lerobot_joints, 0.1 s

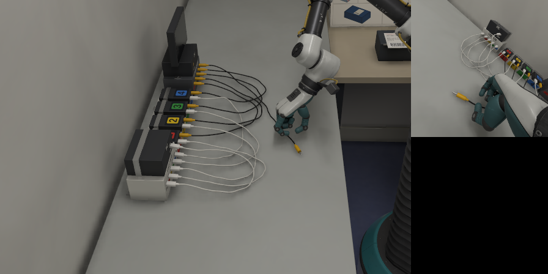R joints -7 128 118 -108 37 -92, 465 -335 878, 7 12 -99, 88 -47 0, 8, tips 17 31 107, 18 63 108, 6 44 74, -10 40 66, -21 39 59. Torso joints 193. Base. Camera 1377 439 1815, -48 -63 -62, -75 65 -8
{"j1.pos": -7.0, "j2.pos": 127.9, "j3.pos": 117.7, "j4.pos": -108.3, "j5.pos": 36.8, "j6.pos": -91.6, "grip.pos": 8, "thumb_x.pos": 17.2, "thumb_y.pos": 30.7, "thumb_z.pos": 106.9, "index_x.pos": 17.9, "index_y.pos": 63.0, "index_z.pos": 108.0, "middle_x.pos": 6.1, "middle_y.pos": 43.7, "middle_z.pos": 74.1, "ring_x.pos": -9.7, "ring_y.pos": 39.9, "ring_z.pos": 65.7, "little_x.pos": -21.4, "little_y.pos": 39.4, "little_z.pos": 59.4, "t1.pos": 192.9, "forward.pos": 0.0, "left.pos": 0.0, "turn_left.pos": 0.0}

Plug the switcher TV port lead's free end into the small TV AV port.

{"j1.pos": -7.8, "j2.pos": 127.7, "j3.pos": 116.7, "j4.pos": -107.8, "j5.pos": 36.1, "j6.pos": -92.6, "grip.pos": 8, "thumb_x.pos": 17.2, "thumb_y.pos": 30.6, "thumb_z.pos": 106.9, "index_x.pos": 17.8, "index_y.pos": 63.1, "index_z.pos": 108.0, "middle_x.pos": 6.4, "middle_y.pos": 44.0, "middle_z.pos": 74.3, "ring_x.pos": -9.8, "ring_y.pos": 40.4, "ring_z.pos": 65.3, "little_x.pos": -21.3, "little_y.pos": 39.5, "little_z.pos": 59.1, "t1.pos": 192.8, "forward.pos": -12.7, "left.pos": 4.3, "turn_left.pos": 1.2}
